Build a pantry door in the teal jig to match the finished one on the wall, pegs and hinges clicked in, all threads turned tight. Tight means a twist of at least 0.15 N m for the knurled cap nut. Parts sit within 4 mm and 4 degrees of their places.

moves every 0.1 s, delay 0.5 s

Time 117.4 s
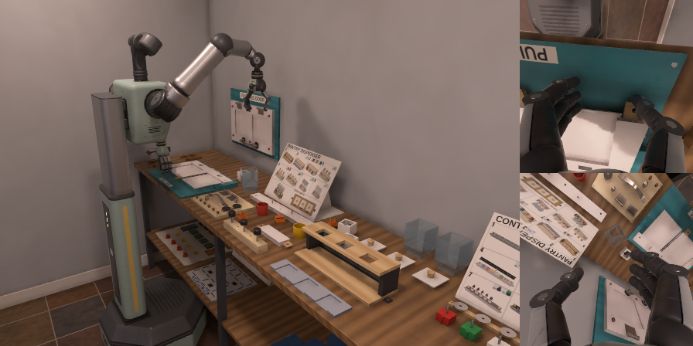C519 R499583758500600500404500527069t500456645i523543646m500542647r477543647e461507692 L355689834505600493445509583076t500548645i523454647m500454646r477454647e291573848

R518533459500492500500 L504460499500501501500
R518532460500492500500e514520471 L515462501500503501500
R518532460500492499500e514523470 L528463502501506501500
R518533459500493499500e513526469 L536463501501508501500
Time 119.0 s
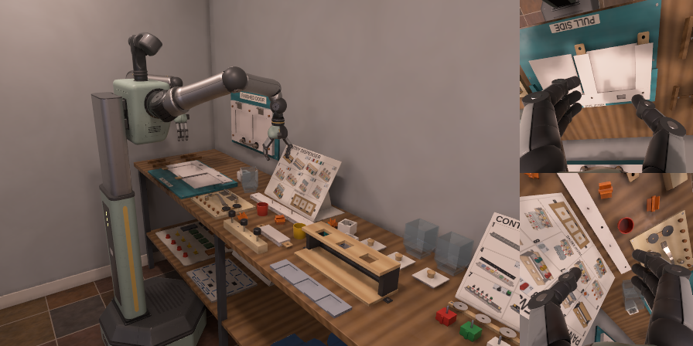C519 R523631696499600500401499486076t500452645i523546646m500546647r477546647e477539642 L388636833502600495468506595076t500548645i523454647m500454646r477454647e318554857

R499521450500492499500e485524476 L539464502501508500500e535466477
R499520450500492499500e484523478 L539463502501508499500e535472477
R498520449500493499500e485520481 L538463502501508499500e535476475
R498520450499493499500e486516485 L538464502501508500500e536473468
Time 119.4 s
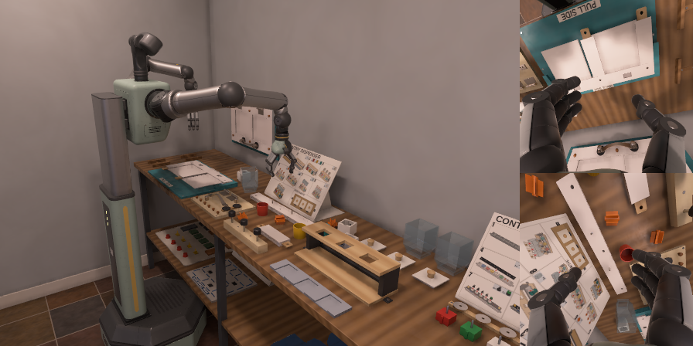C519 R526643675500600500403500474076t500452645i523546646m500546647r477546647e473551628 L406620833500600496480504598076t500548645i523454647m500454646r477454647e334533852

R498519450499492499500 L538464502501508500500e538475465
R498521451500492500500 L536466502501507499500e536482467
R498523452500493500500 L533469502501507499500e535488468
R498526458500494499500 L522477502501505499500e527493476
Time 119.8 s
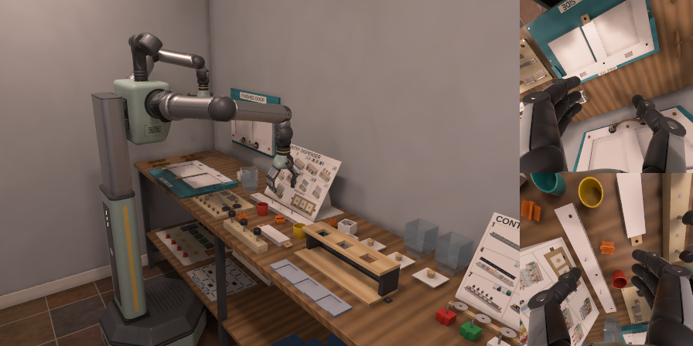C519 R527653653500600501407500463076t500452645i523546646m500546647r477546647e465562617 L424604834500600498493502600076t500548645i523454647m500454646r477454647e349519843

R498531467500495499500 L508490501e513498489
R497533478499497500500 Le505501498
R498532490499498500500e511506510 L497500502500500500500e501501500
R499527497e510507511
